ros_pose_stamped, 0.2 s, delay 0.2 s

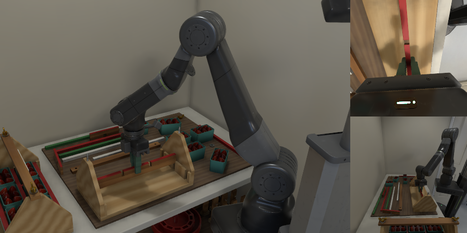R 371 327 89, -10 -3 -99, -95 -31 11, 12. Base. Camera -676 552 834, 85 -29 -45, -29 -95 5
pose: {position: {x: 0.3707, y: 0.3273, z: 0.0888}, orientation: {x: 0.807, y: -0.588, z: -0.032, w: 0.045}}
gripper: {position: 0.0116}
base: {forward: 0.0000, left: 0.0000, turn_left: 0.000}

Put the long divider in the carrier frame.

pose: {position: {x: 0.3677, y: 0.3262, z: 0.0649}, orientation: {x: 0.809, y: -0.588, z: 0.000, w: 0.001}}
gripper: {position: 0.0064}
